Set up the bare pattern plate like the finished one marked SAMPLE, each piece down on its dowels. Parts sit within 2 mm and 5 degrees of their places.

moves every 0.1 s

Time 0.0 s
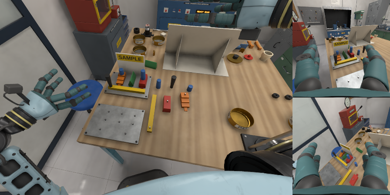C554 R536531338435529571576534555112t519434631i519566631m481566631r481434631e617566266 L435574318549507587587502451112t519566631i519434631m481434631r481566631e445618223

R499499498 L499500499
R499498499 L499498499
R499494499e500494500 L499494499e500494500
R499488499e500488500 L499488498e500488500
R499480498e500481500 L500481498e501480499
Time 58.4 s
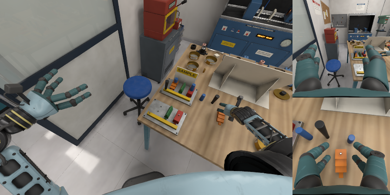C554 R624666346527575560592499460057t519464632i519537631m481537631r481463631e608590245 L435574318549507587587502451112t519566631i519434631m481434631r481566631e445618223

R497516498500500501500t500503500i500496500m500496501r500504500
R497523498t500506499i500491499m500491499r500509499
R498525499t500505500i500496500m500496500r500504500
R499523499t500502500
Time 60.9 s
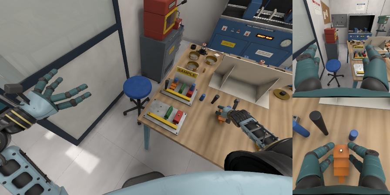C554 R623672346526576560592500460030t519476631i519523631m481526632r481474632e605594246 L435574318549507587587502451112t519566631i519434631m481434631r481566631e445618223

R492467500e512485492
R480460502r500507498e509487491
R463464504500501500500m500492498r500507497e501498494
R447475506500502500500e491511499
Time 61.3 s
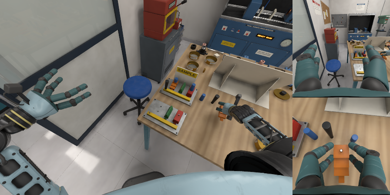C554 R618661347526576560592500460034t519475631i519525631m481526632r481474632e608590243 L435574318549507587587502451112t519566631i519434631m481434631r481566631e445618224

R437486508500503500500e482522505
R431492509r500508498e477528510
R429494509501503501500m500492498e473529514
R429495509e464534513
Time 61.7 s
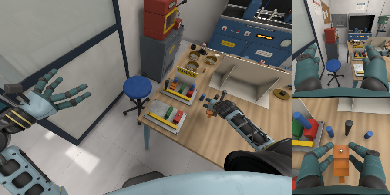C554 R597658350528576559590500457034t519475631i519525631m481526631r481474631e602598246 L435574318549507587587502451112t519566631i519434631m481434631r481566631e445618223

R428495509501503501500m500491497r500509498e456536514
R428495509
R427495509500502500500
R428495509500502501500
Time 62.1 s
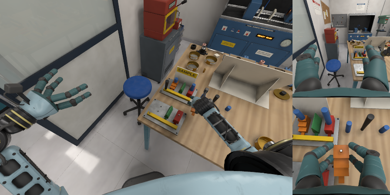C554 R574657353530576558589501454034t519475631i519525631m481526631r481474631e587609251 L435574318549507587587502451112t519566631i519434631m481434631r481566631e445618223

R428495509500503501500e455519525
R428495509m500491498r500510499
R428495509500502501500
R429495509500502501500
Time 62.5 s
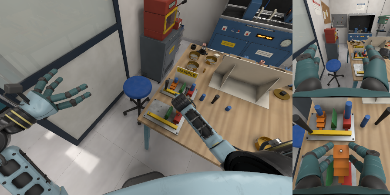C554 R551656356531576557587501451034t519475631i519525631m481526631r481474631e572615259 L435574318549507587587502451112t519566631i519434631m481434631r481566631e445618223

R430498509500502501500m500490498
R433502508500502500500r500511498e444502519
R443511506e450500514
R460522504500501501500r500511497e462498508
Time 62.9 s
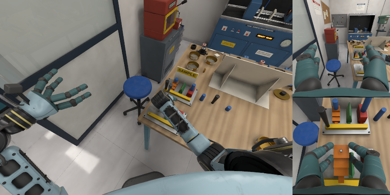C554 R530657360533576556586501449034t519475631i519525631m481526631r481474632e555616266 L435574318549507587587502451112t519566631i519434631m481434631r481566631e446618223

R477529502e472499501
R490530500m500489498e480499498
R497525499
R499516498r500511497
